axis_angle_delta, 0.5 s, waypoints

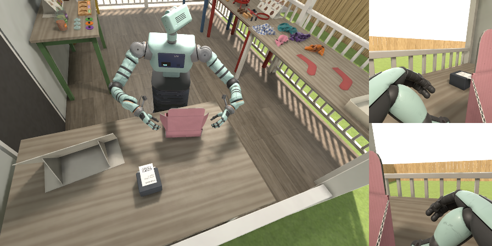R 610 -71 979, 1 80 -60, 96 16 24, 44, tips 13 11 105, 18 68 105, 3 68 105. L 589 260 981, 11 -79 -60, -97 4 -23, 44, tips 13 -11 104, 18 -67 105, 4 -68 105. Base. Camera 1258 4 1839, -61 8 -79, 3 100 7

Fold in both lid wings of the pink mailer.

right position: 0.4 0.4 0.2; rotation: 0.53 0.84 0.12 3.3; gripper: 4.5; thumb: 0.0 0.0 0.0; index: 0.0 0.0 0.0; middle: 0.0 0.0 0.0
left position: 0.4 -0.4 0.2; rotation: -0.69 0.72 -0.08 2.9; gripper: 4.4; thumb: 0.0 0.0 0.0; middle: 0.0 0.1 0.0
base: 0.0 0.0 0.0
